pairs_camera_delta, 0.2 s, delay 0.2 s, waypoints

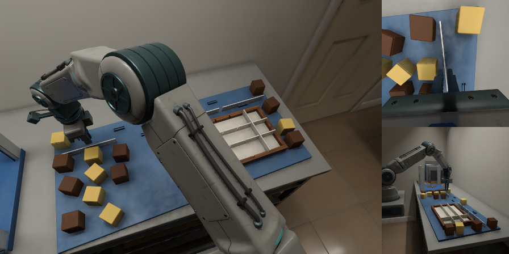R -338 38 718, 0 57 82, -35 -77 53, 9. Base. Camera 696, 1 -57 -82

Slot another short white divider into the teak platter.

position x=+1 y=+1 z=+2 rotation rx=+0.1 ry=-0.2 rz=-0.1 grip=+1 | base forward=+0 left=+0 turn_left=+0.0
